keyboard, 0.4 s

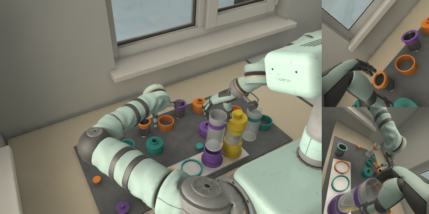R 168 648 702, 0 100 0, -96 0 29, 52, tips 13 5 105, 18 70 105, 3 70 105. L -57 757 820, 0 100 0, 41 0 -91, 72, tips 13 3 105, 18 -82 105, 3 -82 105. Base. Camera 886, -2 65 76, 100 3 0

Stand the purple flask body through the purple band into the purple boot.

R> f2 x15 L> d9 r1 w11 e1 x1
